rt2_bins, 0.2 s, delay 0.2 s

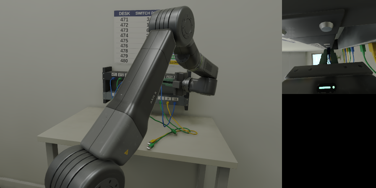R 683 110 1013, 15 99 0, 0 0 -100, 10. Base. Camera -145 -244 1144, 84 50 -22, 51 -86 3

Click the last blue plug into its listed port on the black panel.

0 125 127 127 128 127 128 209 129 128 128
